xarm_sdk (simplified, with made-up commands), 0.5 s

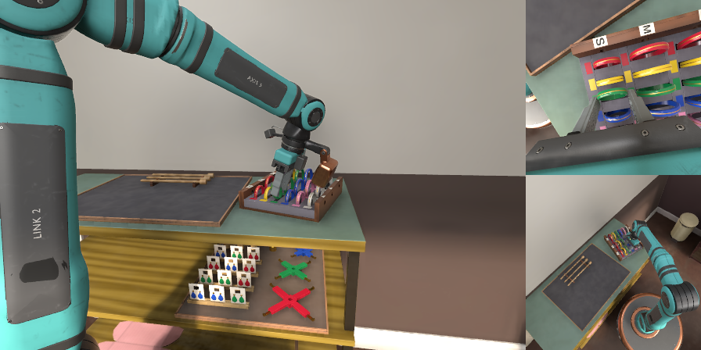R 421 -443 60, 18 25 -95, 81 -58 0, 50. Camera -340 -292 314, 95 -13 -27, -14 -99 -3
arm.set_servo_cartesian([420.8, -442.5, 59.7, -179.9, -18.1, 54.3])
arm.set_gripper_position(387)

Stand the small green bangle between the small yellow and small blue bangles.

arm.set_servo_cartesian([416.3, -448.6, 54.9, -180.1, -9.6, 54.3])
arm.set_gripper_position(372)
